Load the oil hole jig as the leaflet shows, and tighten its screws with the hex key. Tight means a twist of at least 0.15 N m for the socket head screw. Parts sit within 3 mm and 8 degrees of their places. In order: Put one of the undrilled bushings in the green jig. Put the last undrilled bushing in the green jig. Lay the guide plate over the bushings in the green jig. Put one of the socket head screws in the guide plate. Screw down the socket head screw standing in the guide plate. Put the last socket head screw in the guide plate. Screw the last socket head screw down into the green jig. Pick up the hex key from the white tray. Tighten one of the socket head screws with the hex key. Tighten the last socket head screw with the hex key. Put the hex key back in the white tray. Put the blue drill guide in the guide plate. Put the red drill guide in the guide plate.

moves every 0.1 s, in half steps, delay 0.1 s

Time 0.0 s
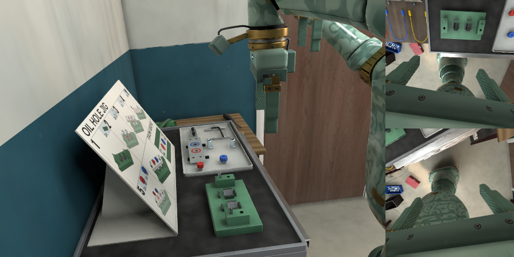C523 R575526432500600500510500599110e597500495 L529548366500600499512500599110e563507303

hold
B502499503
B506497510
R500500500 L500500500 B512495519
B517492528
B521490534
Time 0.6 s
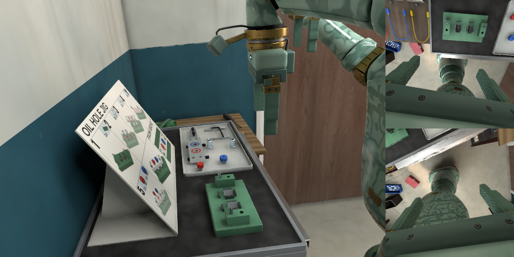C523 R567526430500600500504500600110e587500494 L526548361500600500505500600110e563507302

B523490536
B522491535
B520491532
B515493524
B510495516
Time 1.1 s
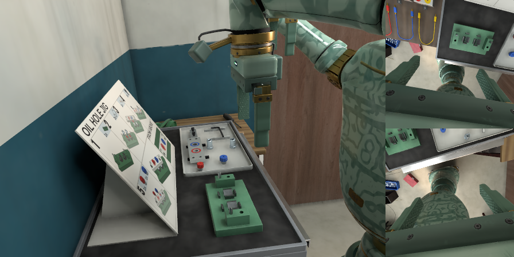C523 R553526426501600500493500600110e564500492 L519548353500600500495500600110e564507298

hold
hold
R503498501500500500460 B500500500
R497502507501504497460 L504500495500504500500
R487508513500508493460 L504500488500510500500
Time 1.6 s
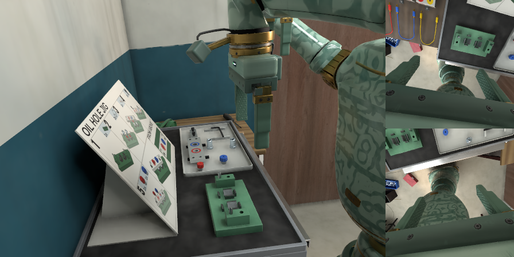C523 R552526426501600500493500600071e562501492 L520548352500600500495500600110e564507297

R478520524500512486461 L511500476500516500500
R474534534499518481500 L516500466500522500500
R466554542499524477500 L519502456500530500500
R461570545498528475500 L520502451500534500500
R459580547497528473500 L522502447500536500500e534504458
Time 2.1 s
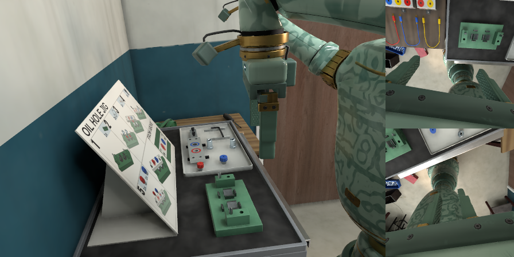C523 R542540436521598496514501599032e560510499 L524549341500600500520500598110e568511288

R462580544497528473500 L523500448500536500500e545488463
R466582542494528473500 L525500447500536500500e552476470
R466584539492528474500 L524500446497536499500e560468475
R465584538492528474500 L522500447497536499500e557474477
R464586536491528475500 L522500447500536500500e559472480
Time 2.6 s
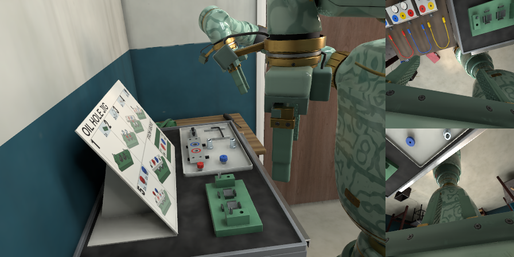C523 R533560446541590484537500593032e559527508 L529549329500600499549501587110e582505280

R467586534489528476500 L520500451500532500500e551478483
R471586532487528477500 L517498460498526501500e539488486
R471586529486528478500 L513500472498518501500e525496491
R472580523487526480500 L508500483500512500500e516498494
R481566518489520483500 L503500491
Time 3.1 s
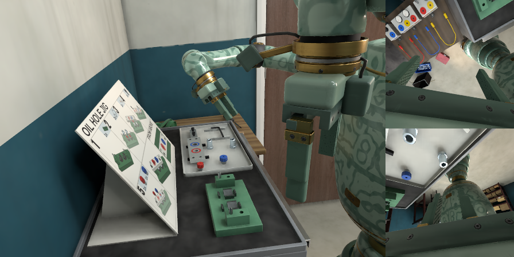C523 R524585454553575460561500579032e559542512 L533550319499600500567501574110e591503276

R489552509492516488500
R496536505494510494500
R498522501
R500508500500502500500
hold
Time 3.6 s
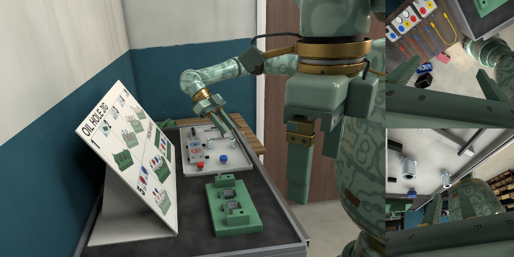C523 R523592455553571454566500575032e559547512 L533550319499600500567501575110e591503276

hold
hold
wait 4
R502506499
R502514496
R506526494
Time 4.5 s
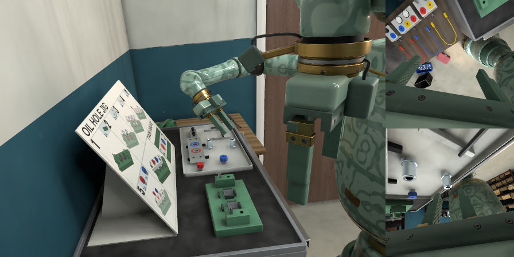C523 R523594455553571454566500575032e559548512 L533550319499600500567501575110e591503276

R506534491
R509536492498498501500
R509530492
R508520494500500500500
R507512496
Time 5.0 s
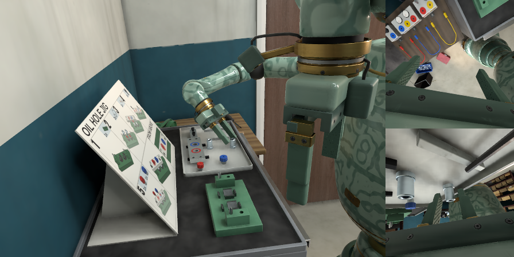C523 R525602453554571454565500576032e559551512 L533550319499600500567501575110e591503276

hold
hold
hold
R500498500500500500479
hold
hold
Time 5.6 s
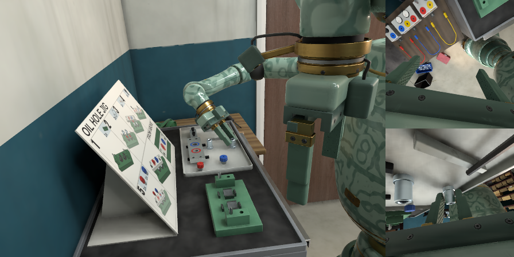C523 R525602453554571454565500576018e559552512 L533550319499600500567501575110e591503276

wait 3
R500494500501500502500
R502484499502498503500
R500472493506494508500
R498464487511492512500
R498456475514488517500
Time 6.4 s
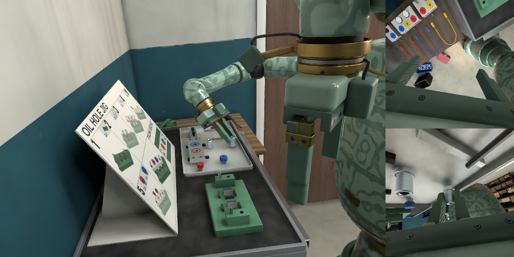C523 R525598452552574457563501578018e559549512 L533550319499600500567501575110e591503276

R497452463517486522500
R495456453519484528500
R492464445519482528500
R492470438517482529500
R491474436515484531500
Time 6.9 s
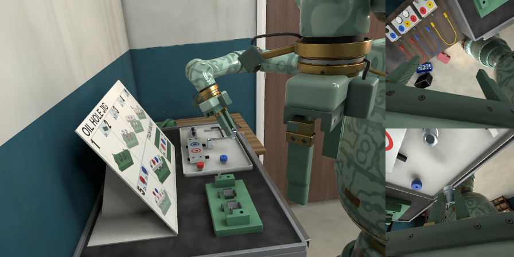C523 R523588440538590477551500586018e552540505 L533550319499600500567501575110e591503276

R492478433517484532500
R491482432515482531500
R490484430514482532500
R490486430512482533500
R491488429510484534500
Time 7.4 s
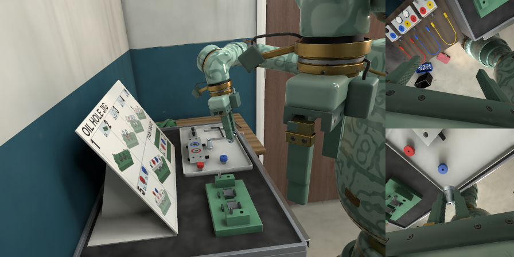C523 R521583422512599495537500593018e544532490 L533550319499600500567501575110e591503276

R490490427510484534500
R490492427510482534500
R490496427508482533500
R489498426506482534500
R489498426506482534500
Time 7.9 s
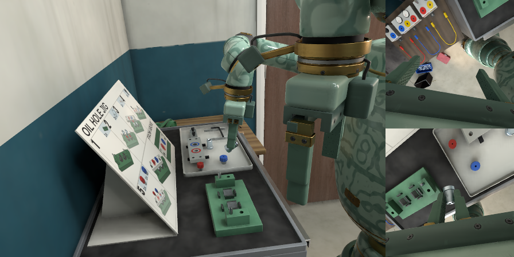C523 R518581403481598504522500598018e538525471 L533550319499600500567501575110e591503276

R490500427506482534500
R489504426504482536500
R490510427503484534500
R490514427502482535500
R492520433501482533500
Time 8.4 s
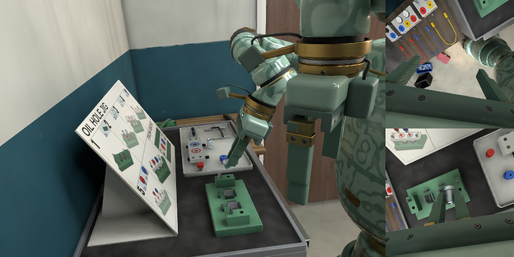C523 R515583381448585502504500600018e537522451 L533550319499600500567501575110e591503276

R493526442499484532500
R495530456499488527500
R495530467498490523500e506502458
R497524481500492514500e509490467
R500514493500496507500e507492481
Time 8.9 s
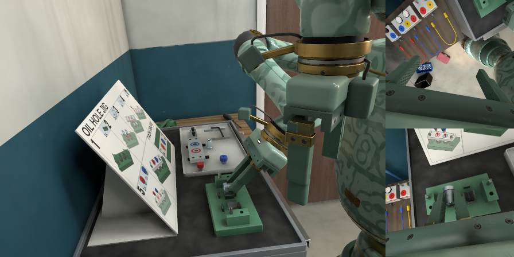C523 R513590370431572495494500600018e539522438 L533550319499600500567501575110e591502276

R502506499e502496496
hold
hold
hold
R503508501
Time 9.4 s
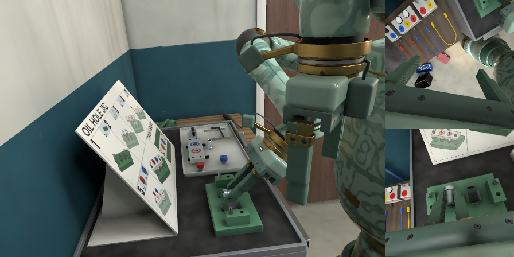C523 R513592370430571495493500600018e539522438 L533550319499600500567501575110e591503276

R503518501501498502500
R502524499
R502524499e501504490
R500516500e503496491
R498506501e504492495
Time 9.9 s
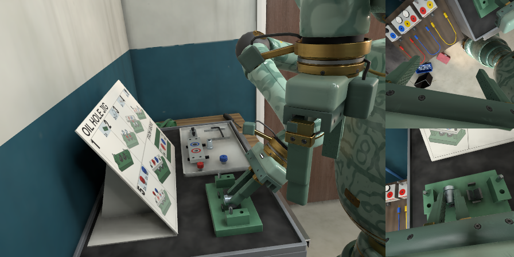C523 R513597369429571494492500600018e539523435 L533550319499600500567501575110e591502276

R499504503e502496499
R501506502 L500498500
hold
R502502499
hold
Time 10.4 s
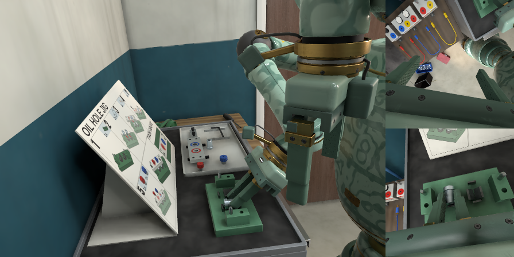C523 R513598369429571495492500600018e539523435 L533550319499600500567501575110e591503276

hold
hold
R501500502500500500515
hold
hold
hold
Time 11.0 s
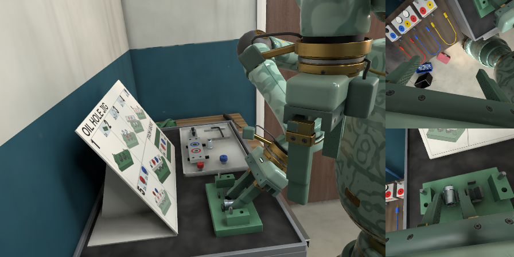C523 R513599369429571494492500600033e539523435 L533550319499600500567501575110e591503276

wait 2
R504492499
R507486500
R511476502499502498500
R513468506499508496500
R513462508500514493500
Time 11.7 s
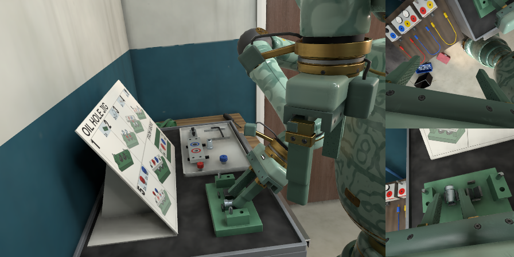C523 R515594370430572496494500600033e540520435 L533550319499600500567501575110e591503276

R511460512499520488500
R509460518499526484500
R508464526499532481500
R505468533497534481500
R504472538496534479500
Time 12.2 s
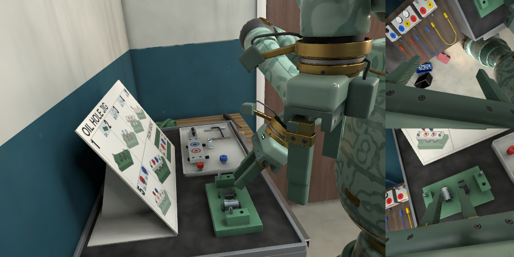C523 R517584375442581511519500598033e542515438 L533550319499600500567501575110e591503276

R503478541494534480500
R504484543494536480500
R505486544492536481500
R505490547491534482500
R505492547491534482500e489516548
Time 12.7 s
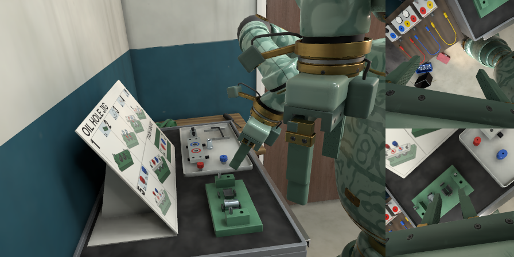C523 R518580386461590519546501589033e541514448 L533550319499600500567501575110e591503276

R504496545489534483500e490518550
R503498544489534483500
R505498544487534484500
R505498544486534486500
R504500545484534487500
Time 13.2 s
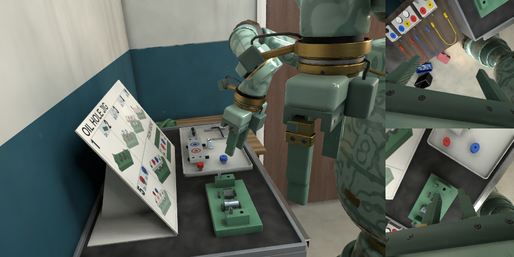C523 R519579398482597518571501570033e539519461 L533550319499600500567501575110e591503276

R503502541484534487500
R503504541485534488500
R503502541483534489500
R503504541482534491500
R500504540482534491500
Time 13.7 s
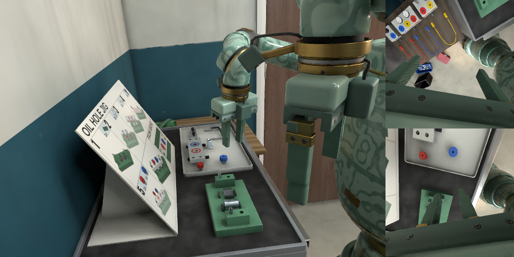C523 R520580410497600504591501541033e540526478 L533550319499600500567501575110e591503276

R500504540481534493500
R500504540479534494500
R499506539481534496500
R498506540481534496500
R498506540482532498500
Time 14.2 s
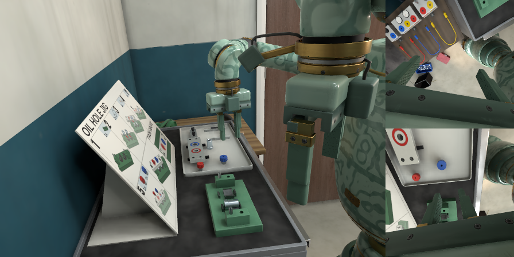C523 R519581419501599488599501514033e546535495 L533550319499600500567501575110e591503276

R498508540480534499500
R497508538479534502500
R495508539479534502500
R495508539479534504500
R495508539479534504500
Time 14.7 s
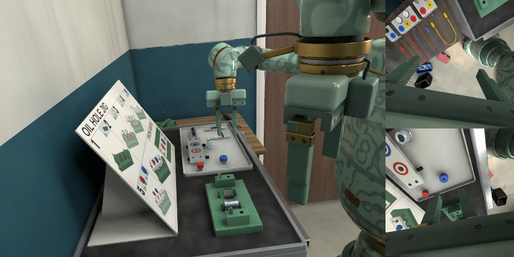C523 R517584431493595469598501480033e558543511 L533550319499600500567501575110e591503276

R493508540480534506500
R493510540481534508500
R492510539481534508500
R492510542482534509500
R492512542483532511500
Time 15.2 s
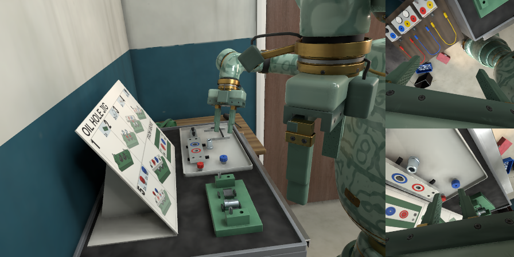C523 R515586442475587457587501450033e573549522 L533550319499600500567501575110e591503276

R491514540483534511500
R489514541484534513500
R489516541486534514500
R489518538486532514500
R489518531487528513500
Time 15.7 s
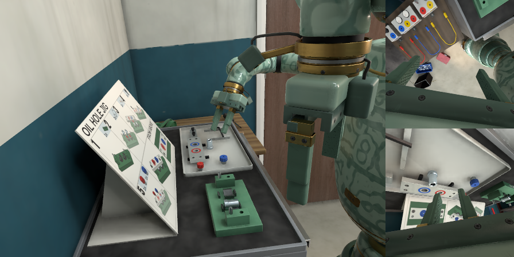C523 R512590452454577457569501428033e589550529 L533550319499600500567501575110e591503276

R491518526491522511500
R494516516494516506500
R497510509496510505500
R498504504
hold
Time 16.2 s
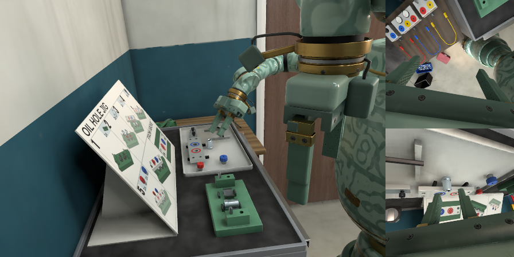C523 R510594457442571460557500418033e594550530 L533550319499600500567501575110e591503276

hold
R494508499
R489518495
R486530493
R484534494
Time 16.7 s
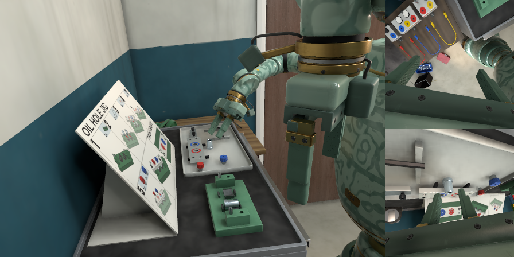C523 R508598456442571460557500418033e591552529 L533550319499600500567501575110e591503276

R488526493
R492516496
hold
hold
hold
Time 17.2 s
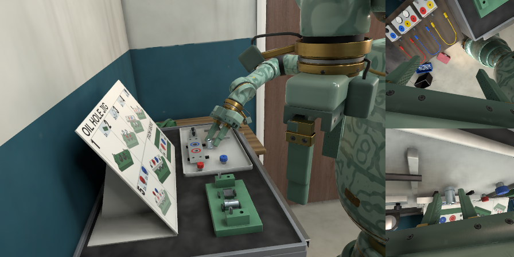C523 R506602455442571460557500418033e589553529 L533550319499600500567501575110e591503276

R500498500500500500477
hold
hold
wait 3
R502494499502500499500
R503488498501498497500
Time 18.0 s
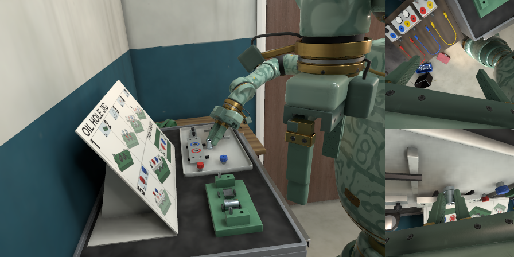C523 R506602455442571460557500418018e589553528 L533550319499600500567501575110e591503276

R504480495504492495500
R504476492507484493500
R504472485509478489500
R507470478511472488500
R510472472513468487500
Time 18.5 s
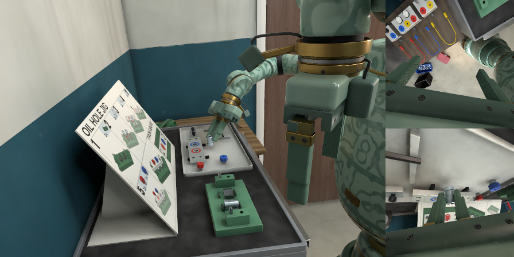C523 R507597452452577457567500426018e584552527 L533550319499600500567501575110e591503276

R511476469513466487500
R509478467516466487500
R509478467517466489500
R509480467518468491500
R509482467518468491500
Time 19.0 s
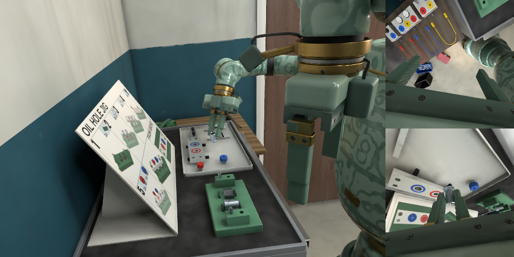C523 R510590443477588458588501452018e571550521 L533550319499600500567501575110e591503276

R509482467519468492500e448472465
R509482467519468492500e447472461
R508482468518468495500e451474458
R507484467518466495500
R507484467519468497500
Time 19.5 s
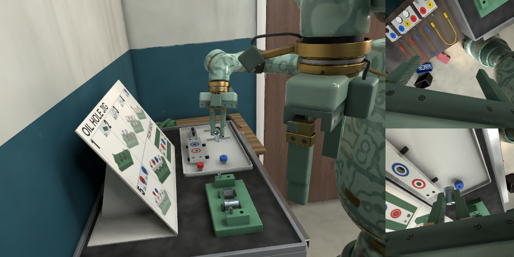C523 R512586434494595470598500482018e557544510 L533549319499600500567501575110e591502276

R507486467521468498500
R508486468519468499500
R505486468519468499500
R505486468520466501500
R504488466521466503500
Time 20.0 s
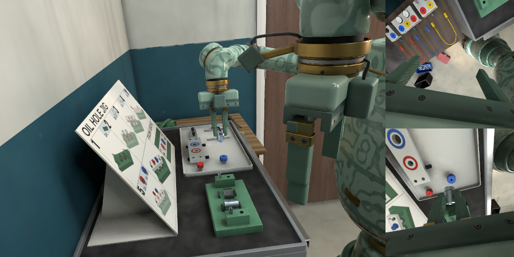C523 R514582426501599487599500512018e547535497 L533550319499600500567501575110e591502276

R504488466519468504500
R504488466518468505500
R504488466519468507500
R501490466517468508500
R501490466518466509500
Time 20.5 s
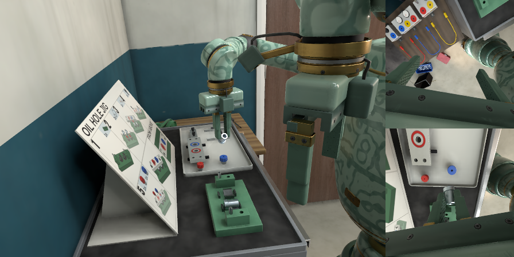C523 R514580417498600503592500538018e541527482 L533550319499600500567501575110e591502276

R501492466517468511500
R502492463517468511500
R502492463515466512500
R502494463516466513500
R499496462514466514500
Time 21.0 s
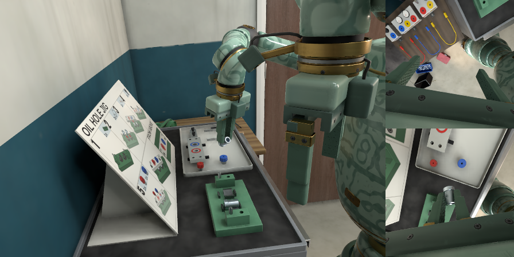C523 R514578408485598516576501565018e540519468 L533550319499600500567501575110e591502276

R499498462514468514500
R498498461513468516500
R500502460511466517500
R500504460511466517500
R498506461509466518500
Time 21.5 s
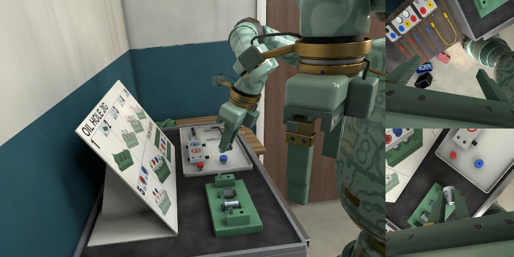C523 R514579397466592521553501585018e540515457 L533550319499600500567501575110e591502276

R499510462509466518500
R500516464507468517500
R500518464505468518500
R498522468503466519500
R498526472503466519500
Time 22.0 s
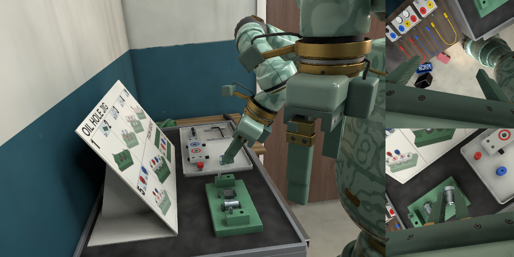C523 R513582387446583513525501597018e540515449 L533550319499600500567501575110e591502276

R499530477503468519500
R499532481503470519500
R500530486501474516500
R501526490501478512500
R501520494498484508500e493516504
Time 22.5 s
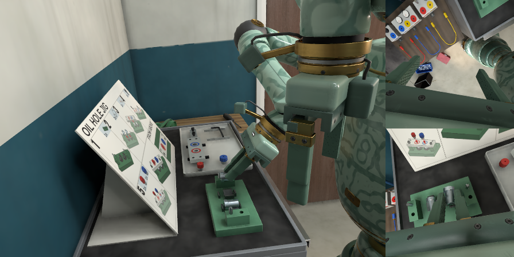C523 R513591382432573498498500600018e539518447 L533550319499600500567501575110e591503276

R501512497499490506500e494512506
R500504500e497510502
Re500500500
hold
R500498500
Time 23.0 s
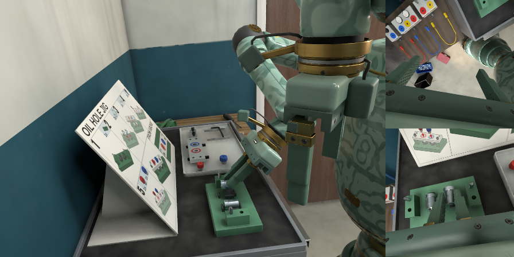C523 R513593381429570494492501600018e538520448 L533550319499600500567501575110e591503276

R500500500
R500508500
R498514501503500501500
R498516501
R498514501
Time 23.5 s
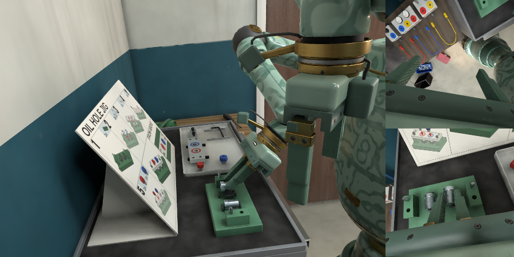C523 R512595381429570495492500600018e538521447 L533550319499600500567501575110e591503276

R498510501
R497506499
R500504500
R502504499
hold
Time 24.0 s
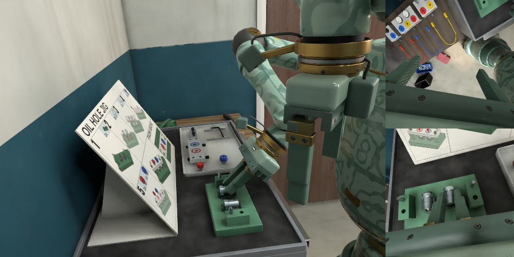C523 R512598381429570495492500600018e538523446 L533550319499600500567501575110e591503276

R501502502
R501500502
hold
hold
R502498499500500500515
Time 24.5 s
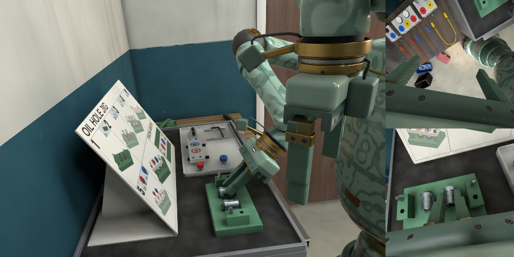C523 R512598381429570495492500600019e537523446 L533550319499600500567501575110e591503276

hold
hold
R501500502
hold
hold
hold
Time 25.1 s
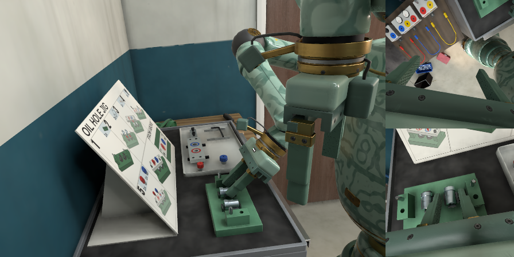C523 R512598381429570495492500600033e537523446 L533550319499600500567501575110e591503276

R503494501
R506486501
R508476502
R511468505499504498500
R509462513499510496500
R506464523500516493500
